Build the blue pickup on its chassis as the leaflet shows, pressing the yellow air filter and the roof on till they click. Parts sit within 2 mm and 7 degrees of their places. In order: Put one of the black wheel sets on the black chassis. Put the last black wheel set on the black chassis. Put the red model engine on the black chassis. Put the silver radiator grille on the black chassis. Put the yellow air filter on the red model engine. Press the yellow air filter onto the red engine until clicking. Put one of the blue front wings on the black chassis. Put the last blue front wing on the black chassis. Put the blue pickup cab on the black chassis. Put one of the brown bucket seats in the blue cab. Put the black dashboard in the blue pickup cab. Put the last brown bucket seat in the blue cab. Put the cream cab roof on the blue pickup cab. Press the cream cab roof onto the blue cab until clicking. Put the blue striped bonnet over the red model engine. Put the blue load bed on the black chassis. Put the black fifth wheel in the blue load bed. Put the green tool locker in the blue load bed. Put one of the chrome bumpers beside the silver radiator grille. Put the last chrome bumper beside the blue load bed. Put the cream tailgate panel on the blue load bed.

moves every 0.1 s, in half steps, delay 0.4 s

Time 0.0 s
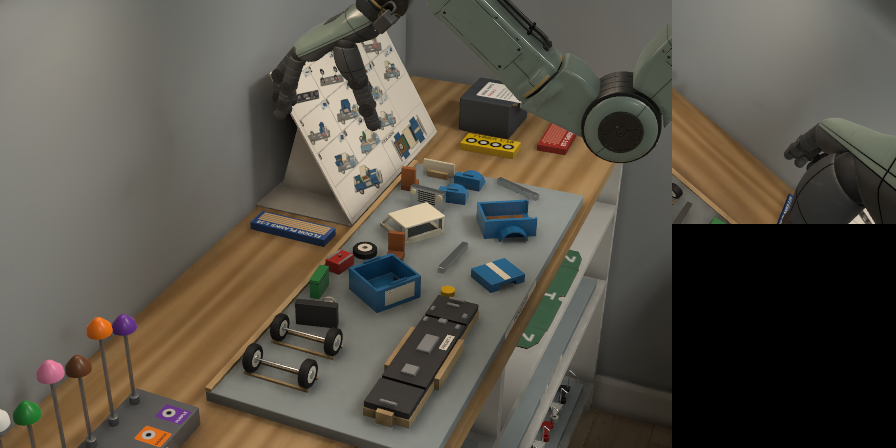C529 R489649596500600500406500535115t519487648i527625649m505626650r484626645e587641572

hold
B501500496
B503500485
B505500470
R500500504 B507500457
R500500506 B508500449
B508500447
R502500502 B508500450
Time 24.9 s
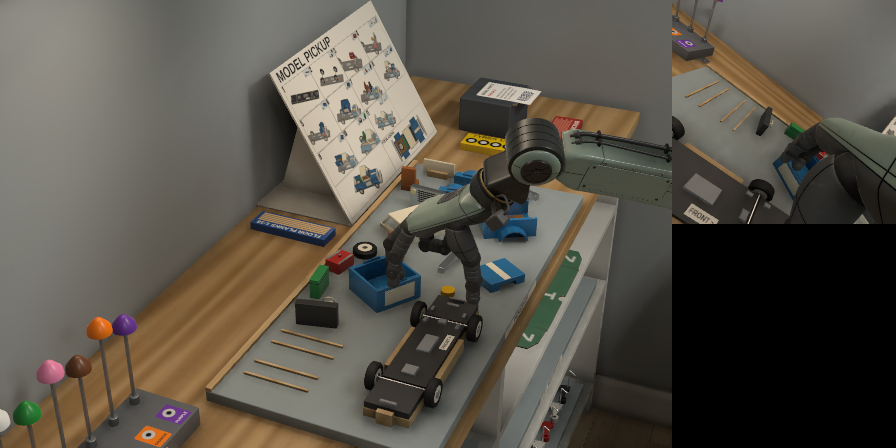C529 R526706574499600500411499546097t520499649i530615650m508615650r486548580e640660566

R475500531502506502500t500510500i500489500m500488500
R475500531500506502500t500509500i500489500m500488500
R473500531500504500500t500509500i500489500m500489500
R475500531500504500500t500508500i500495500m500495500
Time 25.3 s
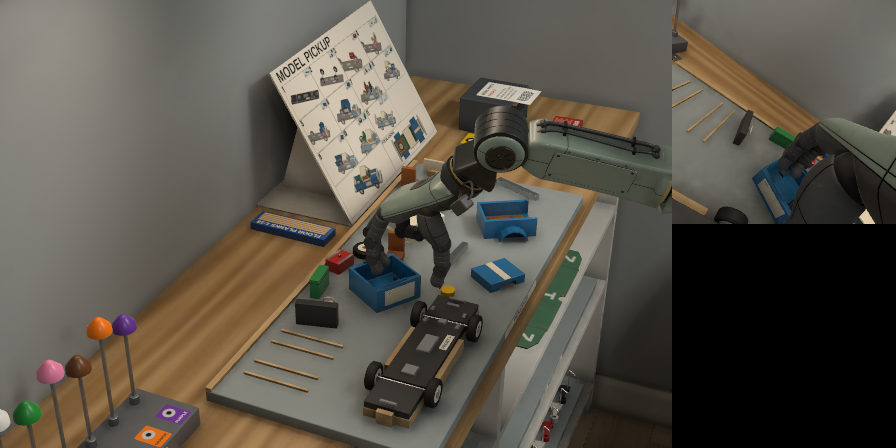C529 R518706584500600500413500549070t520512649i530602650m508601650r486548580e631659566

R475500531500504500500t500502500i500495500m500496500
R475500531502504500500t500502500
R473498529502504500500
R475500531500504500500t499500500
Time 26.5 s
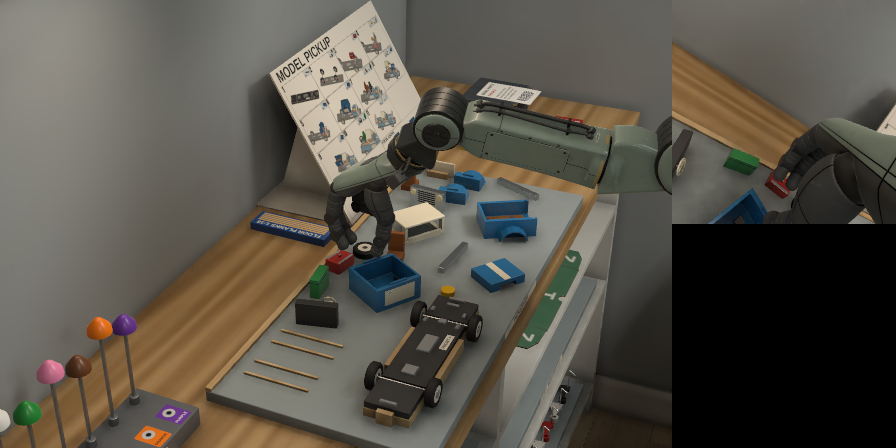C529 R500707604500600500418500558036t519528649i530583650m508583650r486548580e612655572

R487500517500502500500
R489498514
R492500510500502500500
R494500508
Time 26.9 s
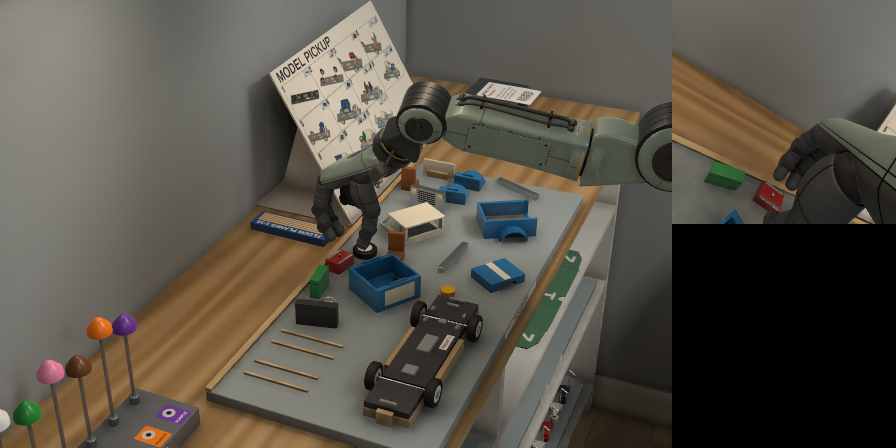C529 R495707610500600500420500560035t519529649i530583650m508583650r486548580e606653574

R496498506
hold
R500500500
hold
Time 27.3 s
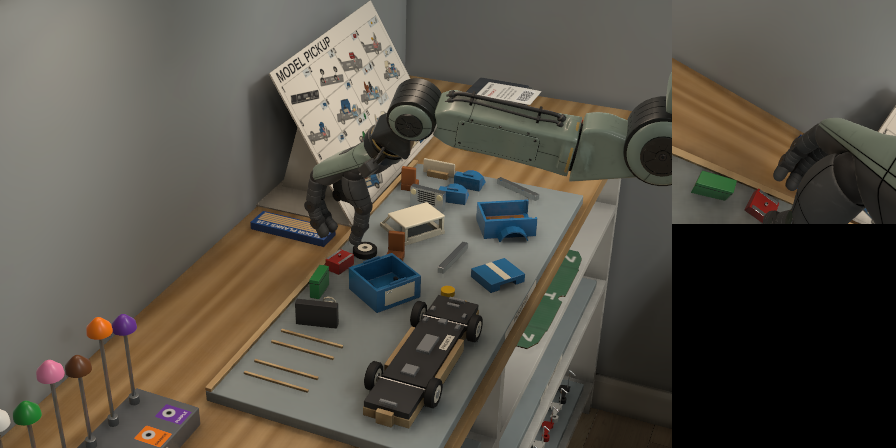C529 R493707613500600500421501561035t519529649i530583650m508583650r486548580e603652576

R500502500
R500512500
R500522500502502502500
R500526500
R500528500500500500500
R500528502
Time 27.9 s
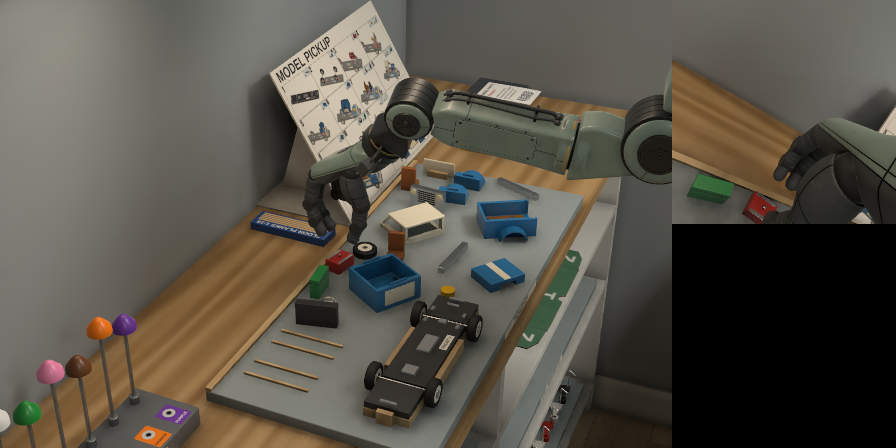C529 R492707613500600500421500561035t519529649i530583650m508583650r486548580e602652576

R500526502
R500526500
R500526500
R500516500
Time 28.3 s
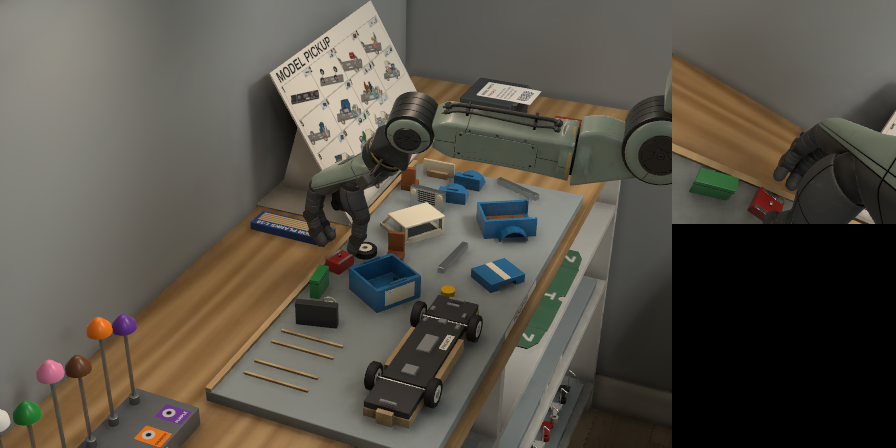C529 R492712613500600500421500562035t519529649i530583650m508583650r486548580e602652576

hold
hold
Rt500503500i500497500m500497500
R500500500t500505500i500495500m500495500
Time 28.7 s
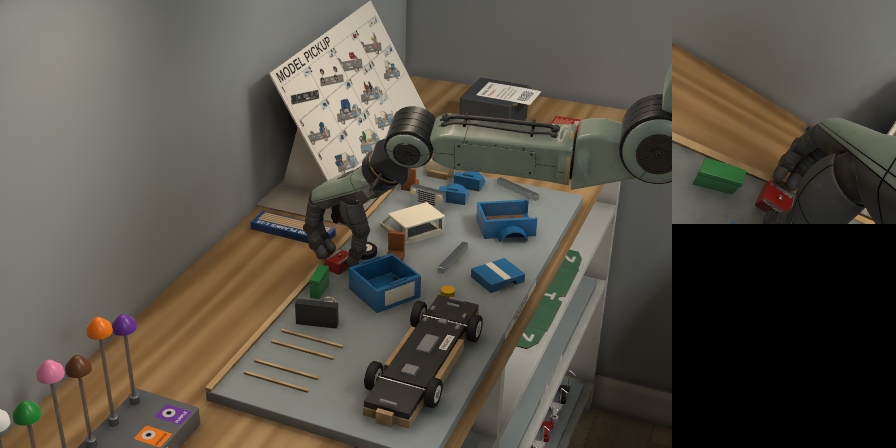C529 R492718614500600500421500562035t519529649i530583650m508583650r486548580e601651576

Rt500505500
Rt500505500i500495500m500495500
Rt500504500i500495500m500495500
Rt500499500i500494500m501500500
Rt500503499i500498499m500499499
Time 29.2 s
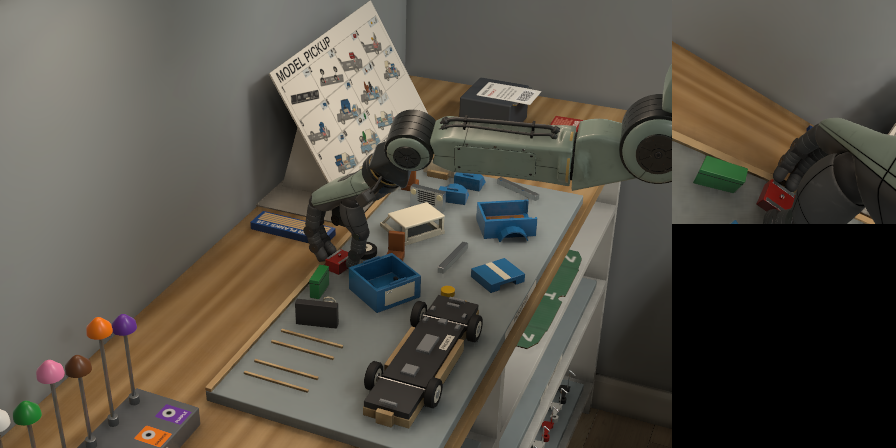C529 R492719614500600500421500562031t520531649i530581650m508581650r486548580e601651576

Rt500508498i500498499m500498499r500500498
Rt501513497i499497498m499495498r500500496
hold
R500498500i499495499m500494498r500500496
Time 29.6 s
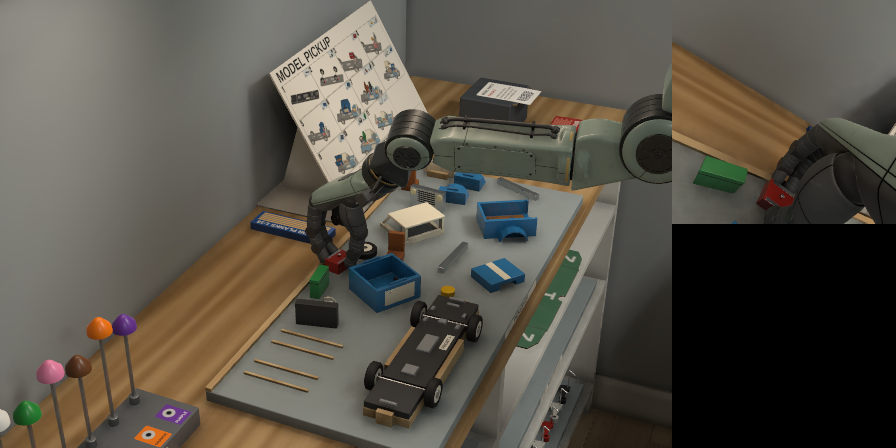C529 R492719614500600500421499562025t520533649i531577651m508577650r486548580e601651576

Rr500500497
Rr500500497
R500500500r500501497
hold
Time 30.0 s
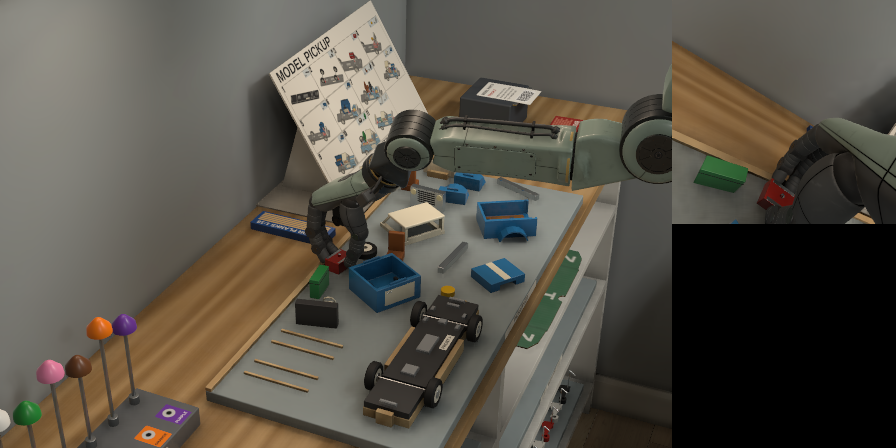C529 R492719614500600500421500562024t520535648i531577650m508577650r486548576e601651576

Rr500501497
hold
R500492500r500501497
R500476500
R500454500
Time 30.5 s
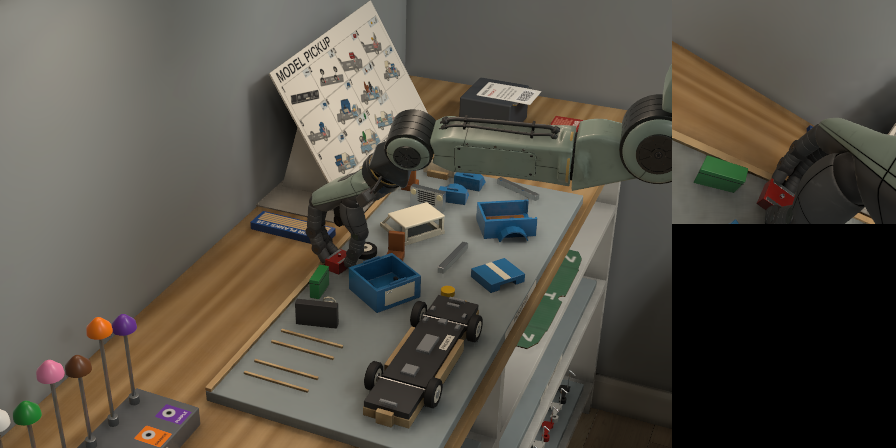C529 R492719614500600500421500562024t520534649i530577650m509577650r486550571e602651576

R502434498r500501499
R510428488500498500500
R527440469500496500500
R546460444500492498500
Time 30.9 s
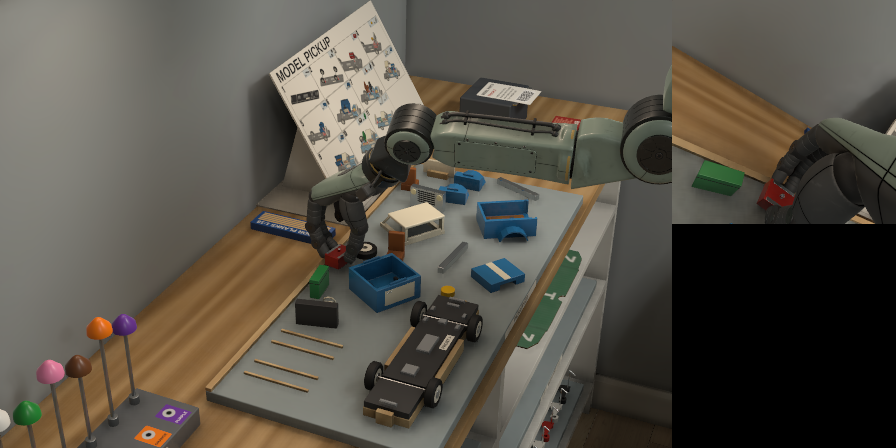C529 R492715614500600500421500562024t520534649i530577650m509577650r486550568e602652576

R565482421500488498500
R578498409498486500500
R582510405498486500500
R580516403498486498500
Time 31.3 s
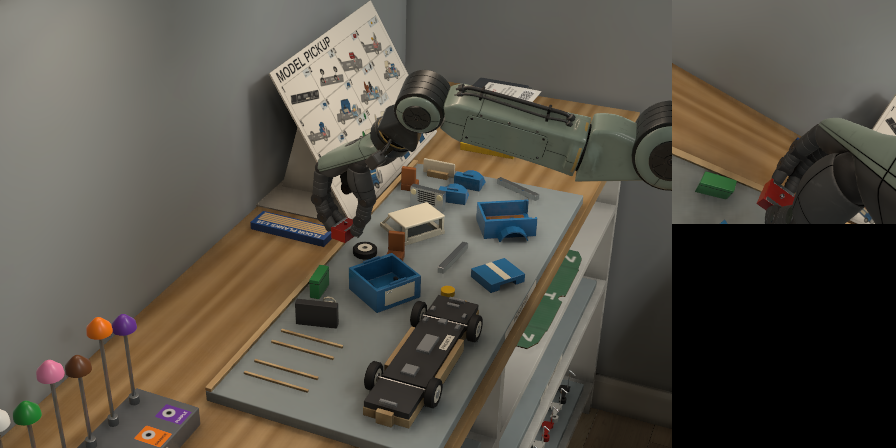C529 R496701609499600500420499560024t520534649i530577650m509577650r486551568e605653575

R580518405498486498500
R576520411498486498500
R567524419498488498500
R553530438498490498500
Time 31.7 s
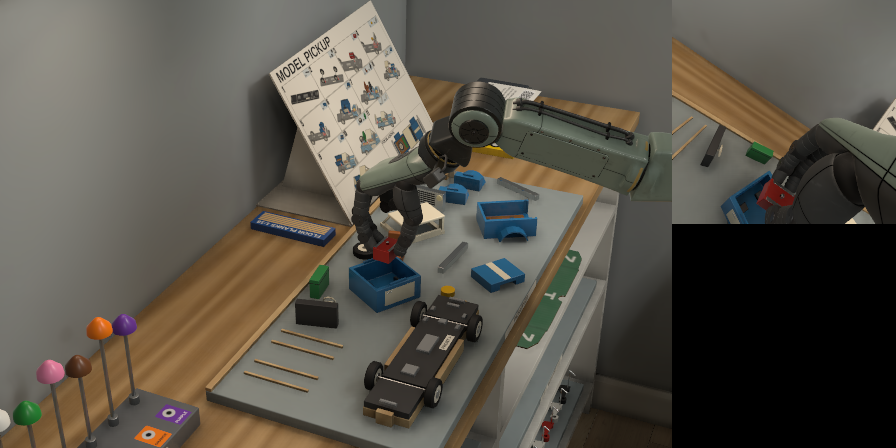C529 R513701589499600500415499552024t520534649i530577650m509577650r486551568e623658568

R529536467
R511534486
hold
R500504500
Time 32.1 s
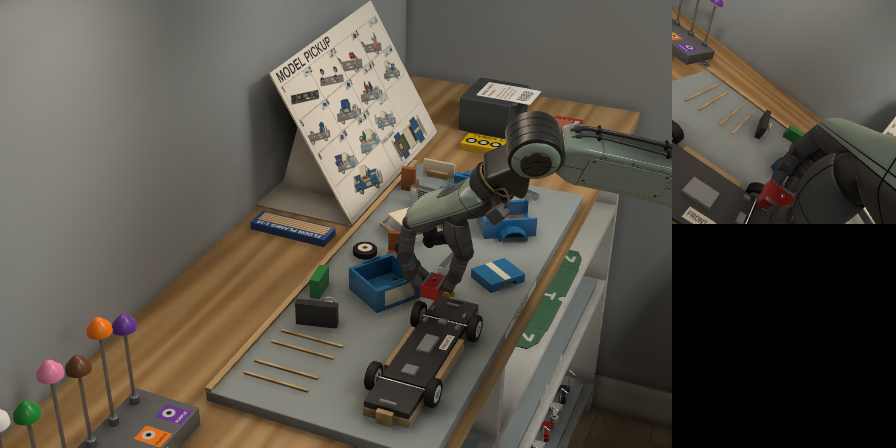C529 R528705571499600500410499544024t520534649i530577650m509577650r486551568e641660566

R500500500
hold
R500502500500498500500
R500506500
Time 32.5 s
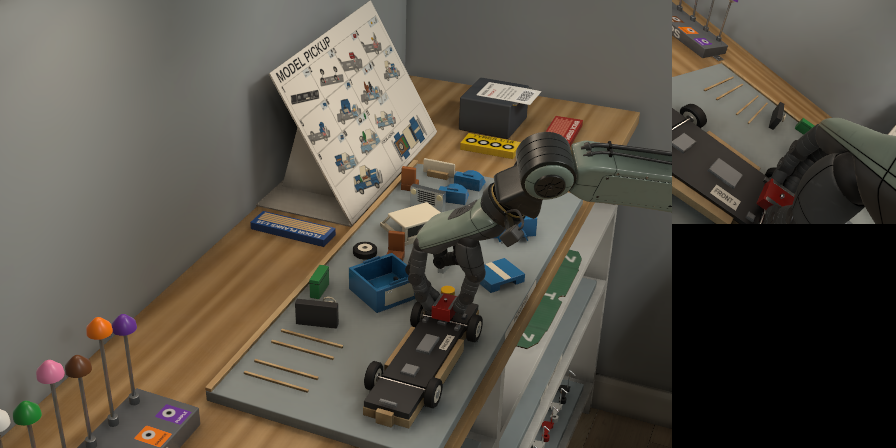C529 R531710568500600499409500543024t520534649i530577650m509577650r486551568e646659566

R500506500
R500504500
R500504500
R500508500
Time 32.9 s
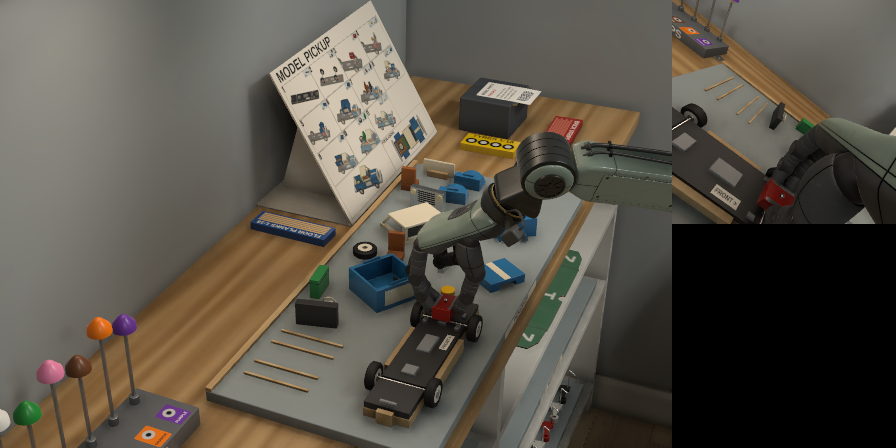C529 R531711568500600499409500542024t520534649i530577650m509577650r486551568e646659566

R500508500
R500506500
hold
hold
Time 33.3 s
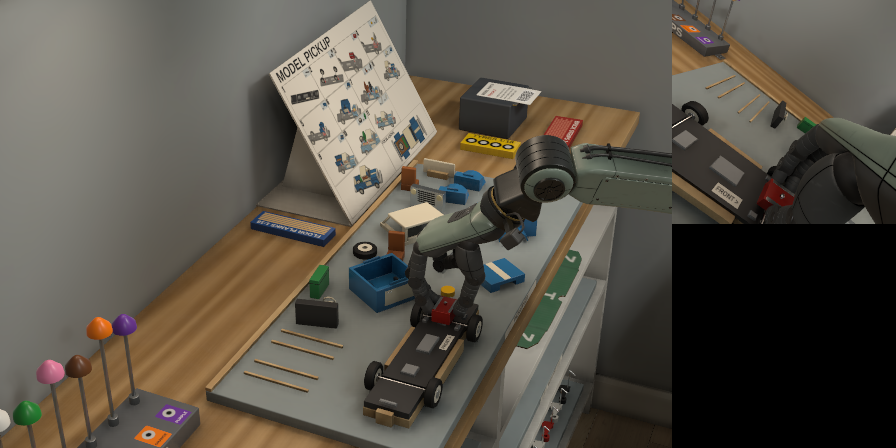C529 R531712568500600499409500542024t520534649i530577650m509577650r486551568e646659566

hold
Rt501506499i500497499m500497499
R500502500t500501500i500499500m500499500
Rt500499500i500501500m500501500
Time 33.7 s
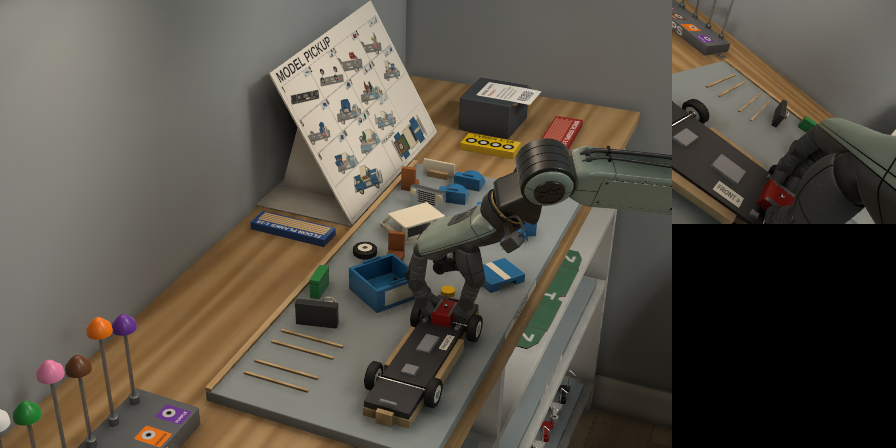C529 R531713568500600499409500542023t520534649i530577650m509577650r486551568e646659566

hold
Rt500499500i500502500m500502500
hold
Rt500496500i500505500m500506500
Rt500496500i500505500m500506500
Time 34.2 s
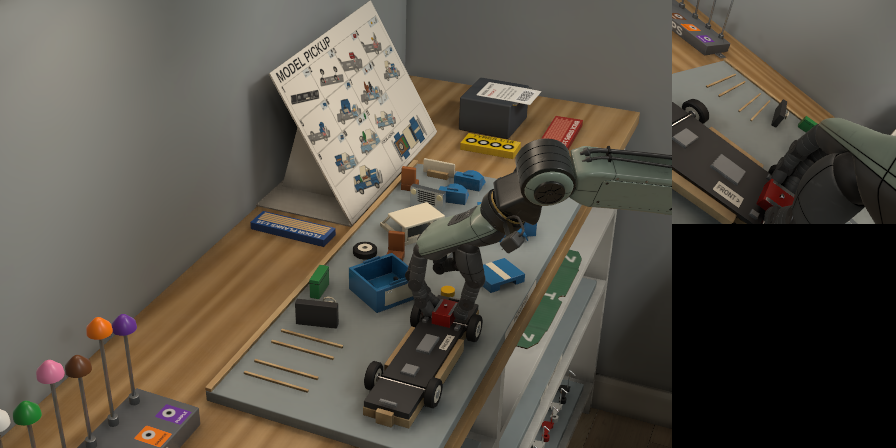C529 R531713568500600499409500542025t520533649i531577650m509577650r486551568e646659566

Ri500505500m500507500
hold
R500496500t500498500
R500484500m501504502
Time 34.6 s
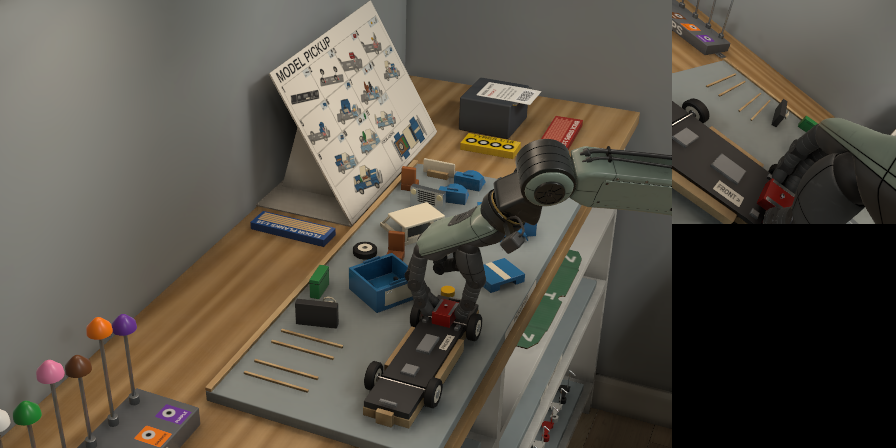C529 R531713568500600499409500542029t519531649i531579650m509579649r486551568e646659566

R498470500t500498499
R498462500t500498500m500499500
R500466500t501500500m499497499r500498505
R500482500t500501501i500499500r500499506
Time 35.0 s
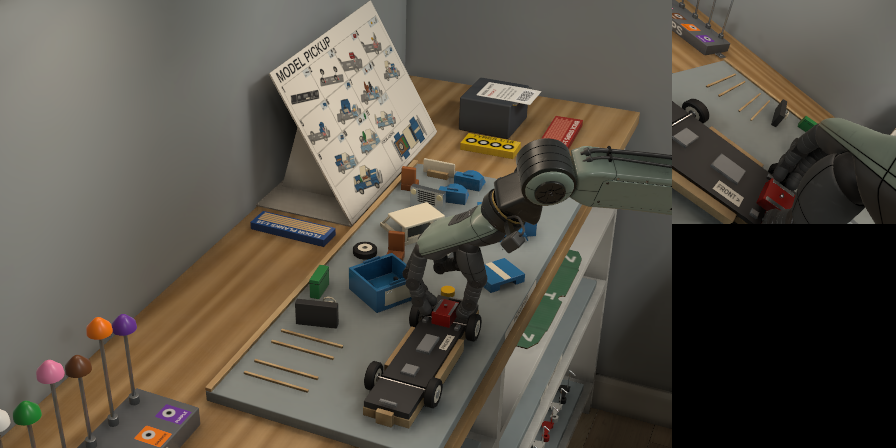C529 R531712568500600499409500542035t519530649i531583650m508584649r486551568e646659566

Rr500499507
Rr500499507
hold
R502500510500504500500t500504500i500497500m500498501r500499504
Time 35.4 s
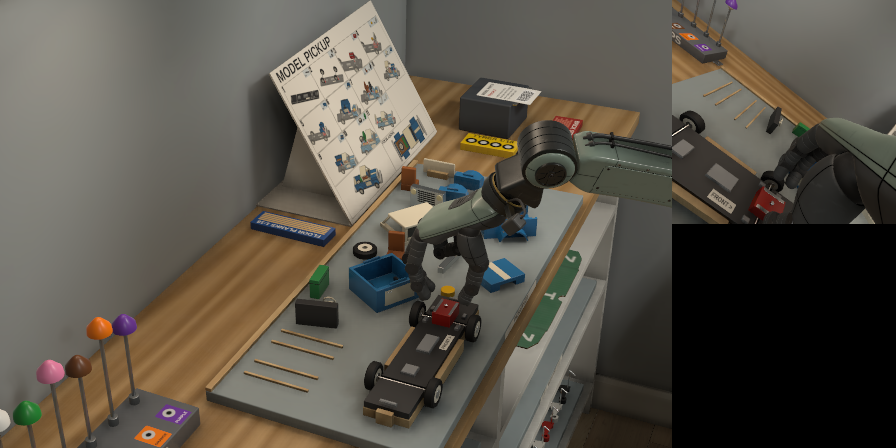C529 R531705568500600499409500542037t520528648i531584650m508584650r486550570e645659566

R501500530500514500500t500506500i500495500m500496501
R500500556500528500500t500506500i500495500m500496500
R500500584500542500500t500505500i500495500m500494500r500500501
R502502602500550500500t500502499i500499499m500498499
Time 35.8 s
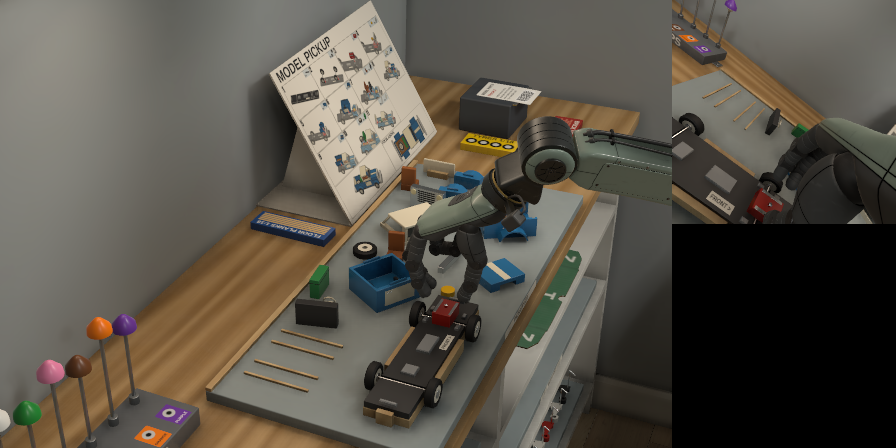C529 R531705568500600499409500542035t519529649i531583650m508583649r487549578e645659566

R501502608502554500500t500506498i500497499m500496499r500500498
R501500610502556500500t500501500i500498500m500498500r500499500
R501500610502556500500t500502500i500499500m500499500r500500499
R501500610502556498500t500504499i500498500m500498499r500500498
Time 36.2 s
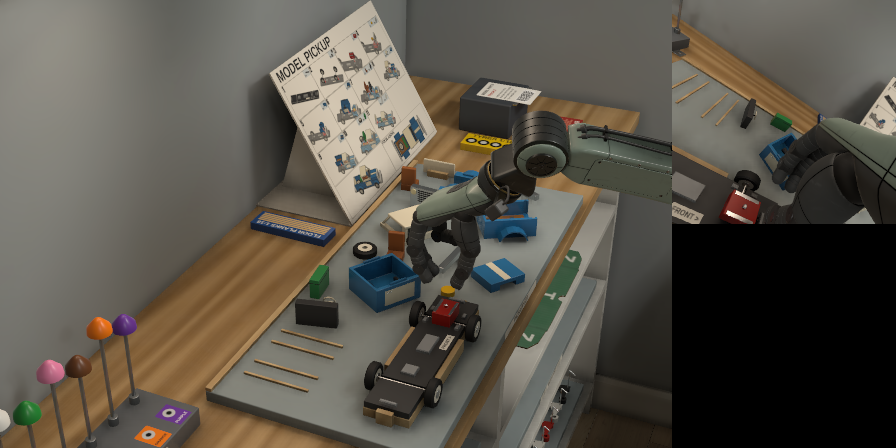C529 R531705580500600499419500559024t520535649i531578650m508579650r486549579e643660566

R499500612502556498500t500499500i500500501m500499500r500500501
R499500612502556498500i500500501
R501500612502556498500r500500502
R501500612502556498500
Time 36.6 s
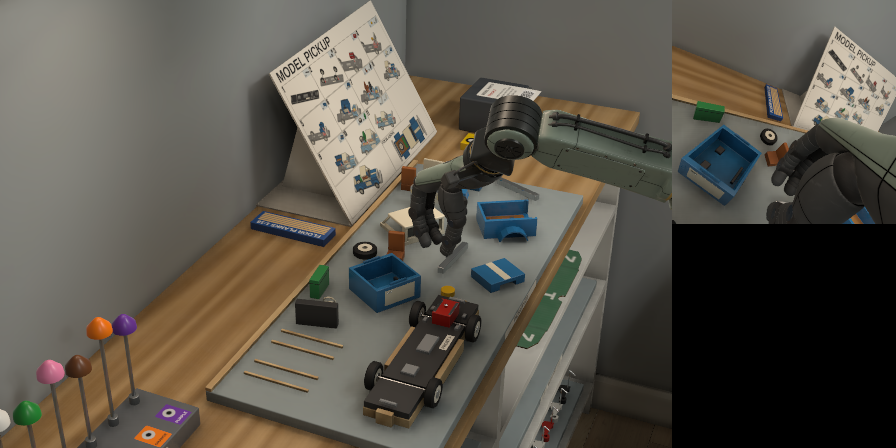C529 R531705604499600499450501587018t520538648i531575650m508576650r487548579e635659567

R501500610502556500500
R501500610504556500500
R500500606502554498500
R500500594502546498500
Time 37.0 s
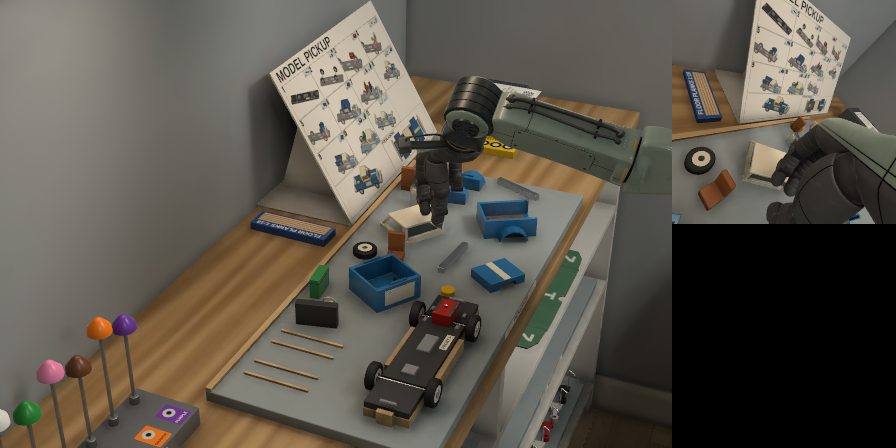C529 R531706628500600499490501599018t520538648i531575650m508575650r487548580e620657572

R501500570502534498500
R500498542502522500500
R499496518502510500500
hold
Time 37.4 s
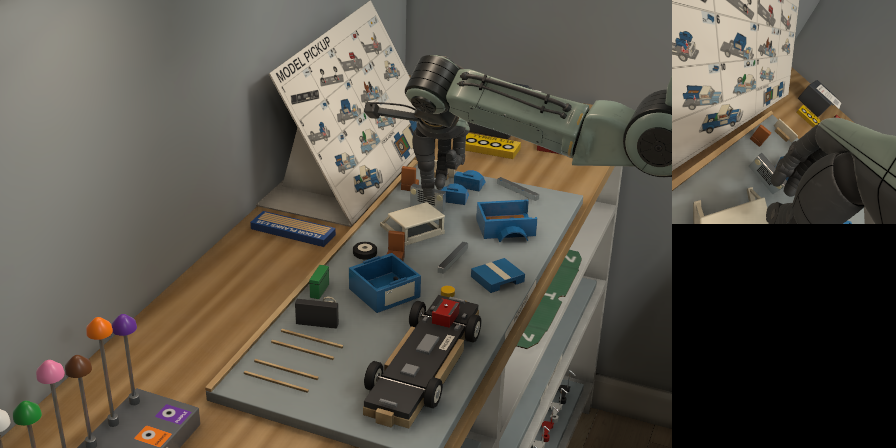C529 R531706652499600499532501595018t519537648i531575650m508575650r486548580e603651584

hold
hold
R500510498500502500500
R500520496500504500500
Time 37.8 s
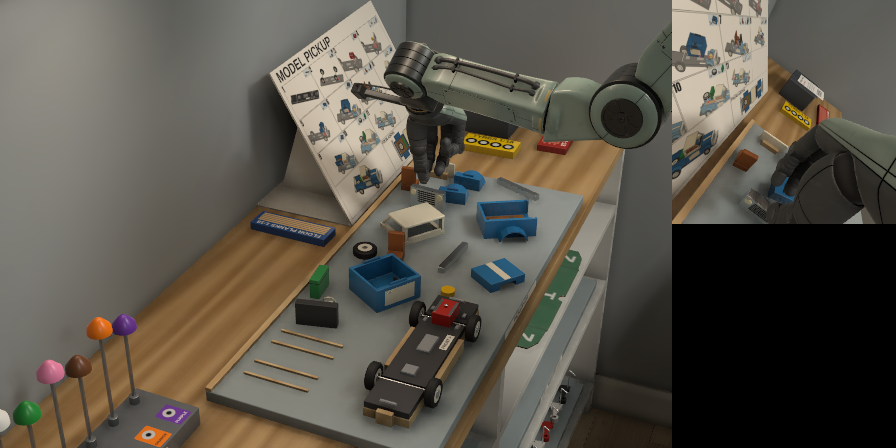C529 R531706663500600500548500588018t519537648i531575650m508575650r486548580e595646591

R498526498500504500500
R498528500
R500530500
R500528500
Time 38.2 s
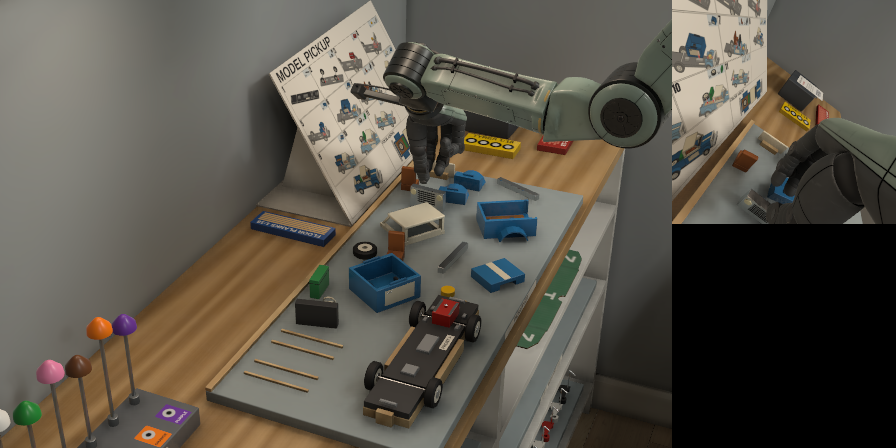C529 R531706663500600500549500587018t519537648i531575650m508575650r486548580e595645591

R500516500
hold
hold
Rt500501500i500497499m500499500
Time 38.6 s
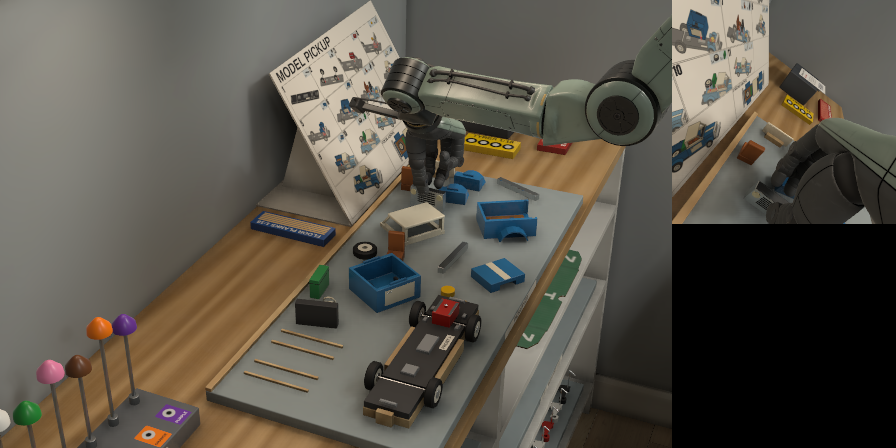C529 R531713662500600500550500586018t519537648i531575650m508575650r486548580e594645592

Rt500504500i500493499m500495500
hold
Rt500504500i500496500m500495500
Rt500504500m500495500
Rt500499500i500501500m500495500
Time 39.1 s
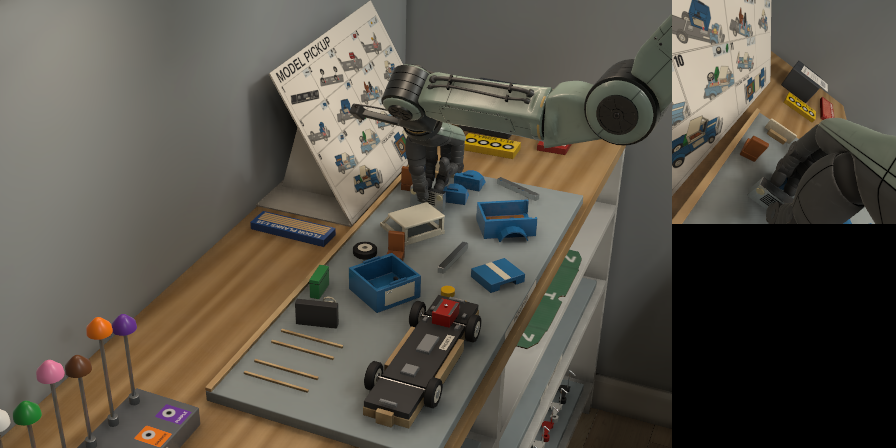C529 R531715662500600500550500586018t519537648i531575650m508575650r486548580e594645592

Rt500503499i499498499m500499499
Rt501509497i499496499m500497498r500500497
Rt501514496i499494498m499496497r500500496
hold
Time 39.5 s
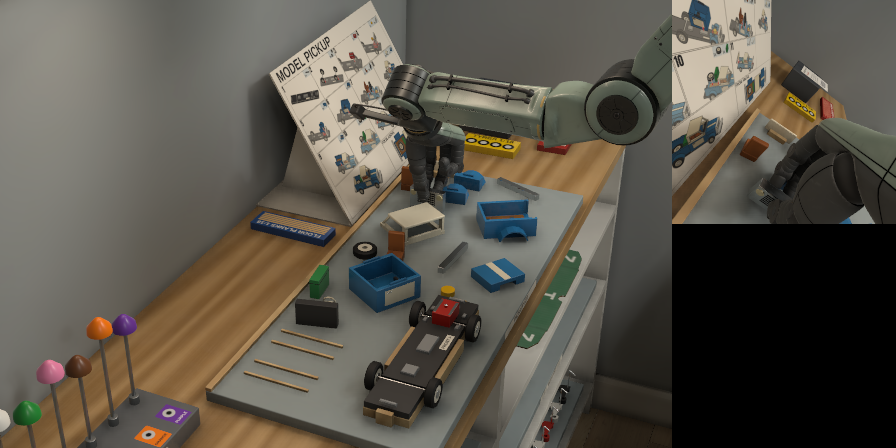C529 R531715662500600500550500586010t520541649i531569650m508569650r486548580e594645592

Ri499494498m499494497r500500496
hold
Rr500500497
R500498500m500495498r500501497
